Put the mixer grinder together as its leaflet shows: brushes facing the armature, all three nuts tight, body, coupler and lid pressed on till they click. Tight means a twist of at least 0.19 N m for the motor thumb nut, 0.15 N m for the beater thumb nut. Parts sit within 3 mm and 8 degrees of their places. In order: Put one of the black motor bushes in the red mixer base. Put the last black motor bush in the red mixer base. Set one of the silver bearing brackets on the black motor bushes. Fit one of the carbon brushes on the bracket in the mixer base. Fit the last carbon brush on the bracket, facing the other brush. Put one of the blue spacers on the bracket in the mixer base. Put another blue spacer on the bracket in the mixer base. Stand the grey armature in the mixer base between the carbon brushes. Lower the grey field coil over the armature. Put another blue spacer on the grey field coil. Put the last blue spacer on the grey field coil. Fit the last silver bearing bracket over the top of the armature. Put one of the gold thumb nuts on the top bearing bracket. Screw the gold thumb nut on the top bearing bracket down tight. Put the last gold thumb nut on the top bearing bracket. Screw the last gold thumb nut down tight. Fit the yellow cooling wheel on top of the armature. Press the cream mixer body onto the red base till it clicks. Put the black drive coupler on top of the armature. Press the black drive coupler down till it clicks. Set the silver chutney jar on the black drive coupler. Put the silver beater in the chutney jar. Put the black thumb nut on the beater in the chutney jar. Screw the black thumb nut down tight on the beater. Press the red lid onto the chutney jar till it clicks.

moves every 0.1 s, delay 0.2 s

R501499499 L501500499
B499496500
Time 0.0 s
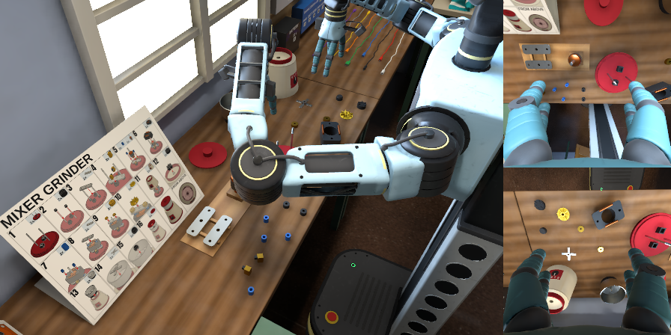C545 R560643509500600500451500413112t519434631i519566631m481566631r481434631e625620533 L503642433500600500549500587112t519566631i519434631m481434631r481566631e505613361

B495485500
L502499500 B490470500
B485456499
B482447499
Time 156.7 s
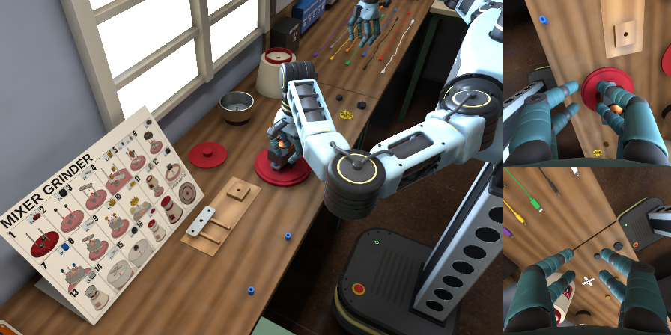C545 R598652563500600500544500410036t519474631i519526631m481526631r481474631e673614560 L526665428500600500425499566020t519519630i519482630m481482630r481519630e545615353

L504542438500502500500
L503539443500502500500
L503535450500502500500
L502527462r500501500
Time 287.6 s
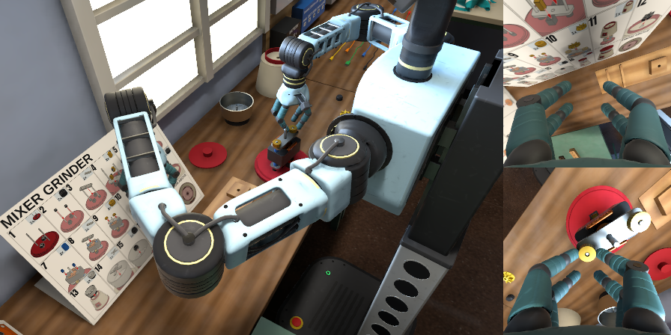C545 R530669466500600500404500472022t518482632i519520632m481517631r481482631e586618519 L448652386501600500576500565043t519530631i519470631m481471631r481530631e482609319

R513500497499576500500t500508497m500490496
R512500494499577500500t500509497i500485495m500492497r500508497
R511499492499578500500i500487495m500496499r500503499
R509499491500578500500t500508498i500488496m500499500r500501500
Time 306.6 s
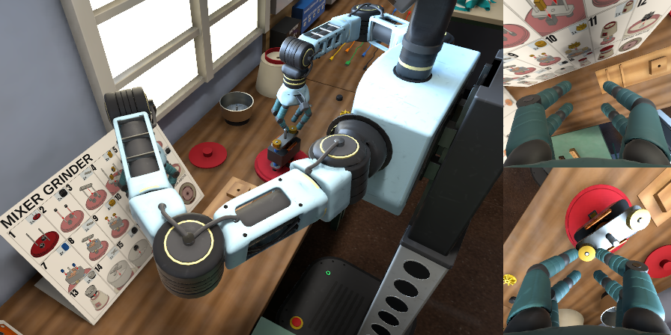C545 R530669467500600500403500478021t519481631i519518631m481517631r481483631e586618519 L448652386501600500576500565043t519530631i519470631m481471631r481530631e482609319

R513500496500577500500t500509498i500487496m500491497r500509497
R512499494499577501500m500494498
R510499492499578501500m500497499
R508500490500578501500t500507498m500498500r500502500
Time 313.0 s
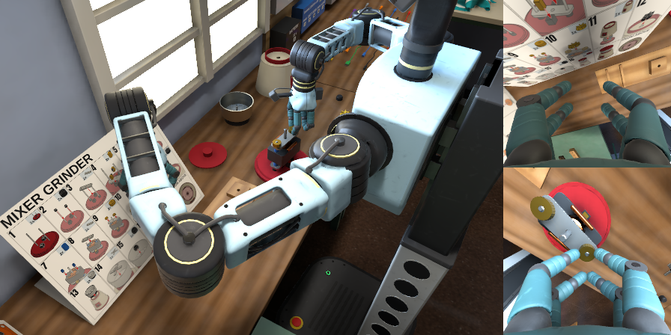C545 R536669462500600501495499600018t518483631i519517631m481506628r481492628e587621519 L448652386501600500576500565043t519530631i519470631m481471631r481530631e482609319

R501500499500507500500i500496499m500506502r500494502
Rt501502500
Rt501504499i499493498m500501500r500499500
Rt500505498i499491497m500498499r500503499
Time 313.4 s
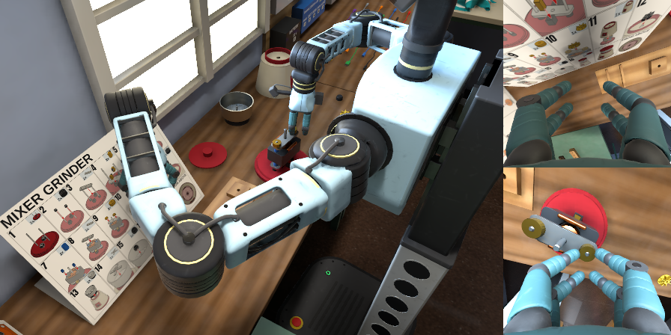C545 R536669461500600500522500598019t518483631i519518631m481511629r481488630e586622518 L448652386501600500576500565043t519530631i519470631m481471631r481530631e482609319

Rt500504499i499494498r500502499
R502499501500496500500t500501500i500498500m500499500r500501500
R502499502500489500500t500499500i500502500m500503501r500497501
R502499505500470500500t500496500i500504500m500505501r500495501
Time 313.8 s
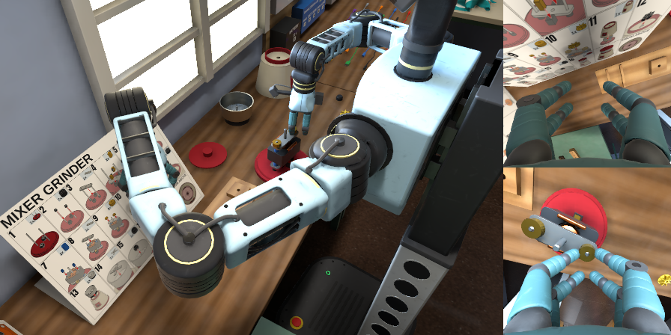C545 R536669461500600500522500598019t518482631i519518631m481511629r481488629e586622518 L448652386501600500576500565043t519530631i519470631m481471631r481530631e482609319

R501500508500449500500t500495500i500505500m500507501r500493501
R500500511500433500500
R498500511501426500500t500498500i500502500m500506500r500495500e506491504
R495499510501424500500m500505501r500496501e502489503
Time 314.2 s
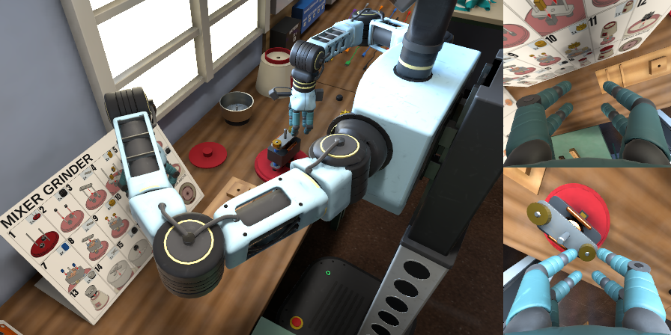C545 R536669462500600500487500599027t519478631i519522631m481516630r481483630e587622518 L448652386501600500576500565043t519530631i519470631m481471631r481530631e482609319

R493499509500423500500m500504501
R491499507500422500500m500503501r500497501
R490500505500422500500
R489500502500422500500
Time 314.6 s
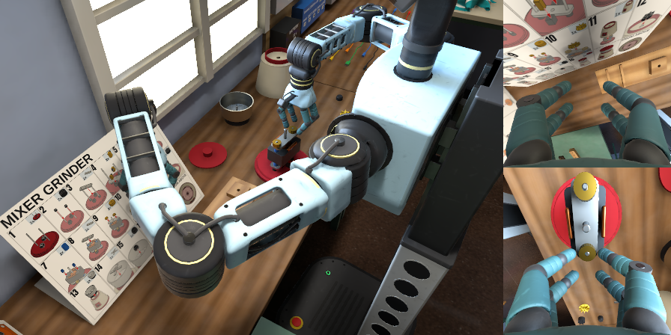C545 R534669466500600500418500557030t519477631i519523631m481521631r481479631e588619519 L448652386501600500576500565043t519530631i519470631m481471631r481530631e482609319

R489499500501427500500t500505500i500495500m500495500r500505500
R493499499501450500500
R498499500500480500500t500505500i500495500
R504500501500518500500t500503499i500496499m500496499r500504499
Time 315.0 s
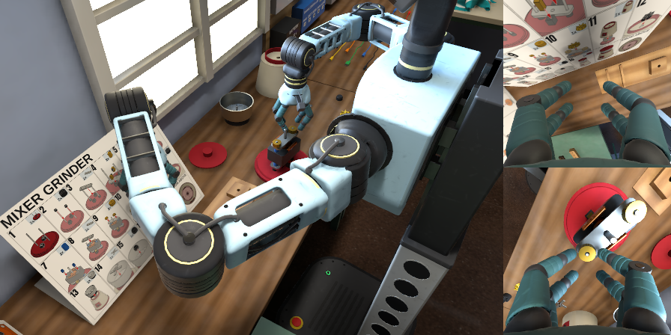C545 R530669466500600500402500478026t519479631i519521631m481520631r481480631e586618519 L448652386501600500576500565043t519530631i519470631m481471631r481530631e482609319

R509500501500547501500t500505498i500492497m500493497r500508497
R512500500500566501500t500508497i500487495m500488495r500512495
R513500498500574501500i500487495
R513499495499577500500t500509497i500487495m500492497r500508497
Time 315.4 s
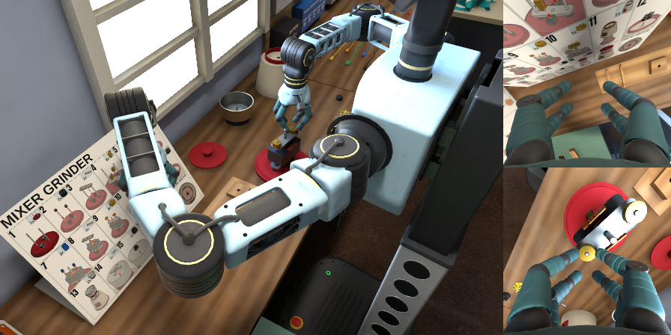C545 R531669467500600501400500495020t518482631i519518631m481514630r481486630e586618519 L448652386501600500576500565043t519530631i519470631m481471631r481530631e482609319

R512499493499577500500m500496499r500504499
R510499491499578500500e500504499
R508499490500578501500e498504499
R505499489500578501500e494505497
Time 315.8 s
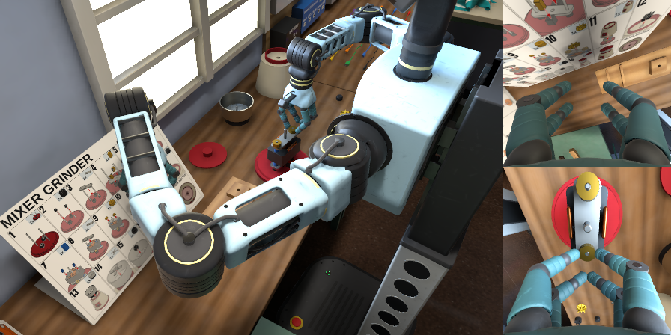C545 R535669465500600500429500570019t518483630i519518631m481507627r481493627e588620519 L448652386501600500576500565043t519530631i519470631m481471631r481530631e482609319

R503499489500573501500t500505499i500491498m500499500r500501500e493506497
R502499492499550500500t500502499i500497499e495504498
R502499497499520500500t500499500i500501500m500501500r500499500e498500499
R501500503500483500500t500497500i500503500m500503500r500497500
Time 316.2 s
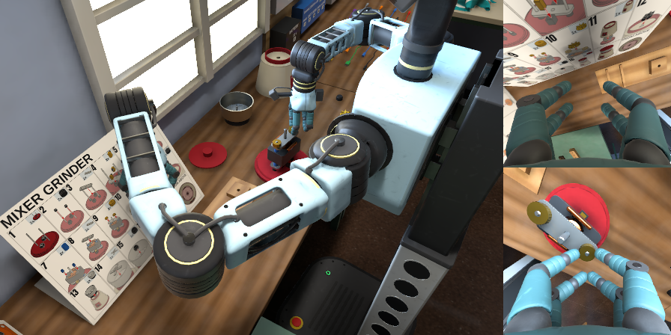C545 R536669462499600501504499600020t518482631i519518631m481507628r481493628e587621518 L448652386501600500576500565043t519530631i519470631m481471631r481530631e482609319

R501500508500453500500t500496500i500504500m500505500r500496500
R499500510500434500500m500504500r500496500
R497499511500426500500t500499500i500501500m500508502r500492502
R495499510500424500500m500509502r500491502
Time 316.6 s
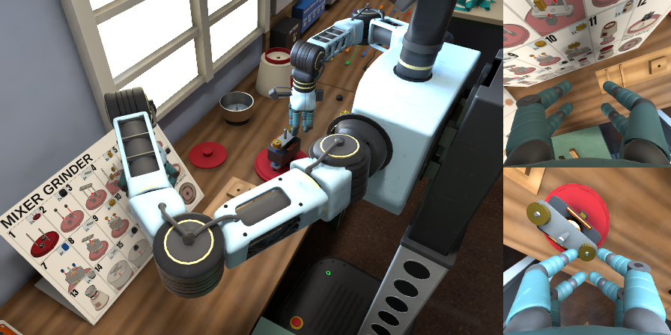C545 R536669463500600500487500599026t518479631i519521631m481510628r481490628e587621519 L448652386501600500576500565043t519530631i519470631m481471631r481530631e482609319

R493499509501423500500m500509502r500491502
R491500507501422500500t500499500i500501500m500507502r500493502
R490500505501422500500
R489500502500422500500r500497501
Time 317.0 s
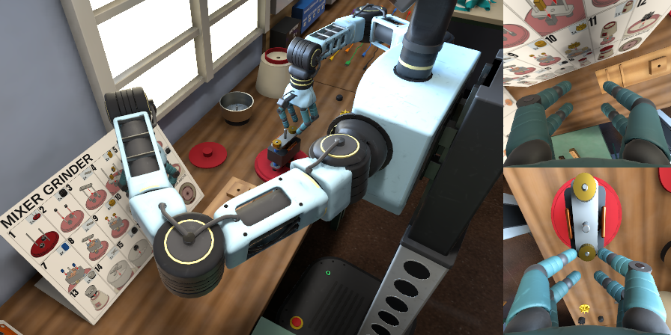C545 R534669466500600500418500557027t518478631i519522631m481519630r481481630e588619519 L448652386501600500576500565043t519530631i519470631m481471631r481530631e482609319

R490499500500427500500t500504500i500495500m500496500r500504500
R493499499500450500500m500496500
R498499500500480500500t500504500m500496500
R504500501500517500500t500501500m500499500r500501500
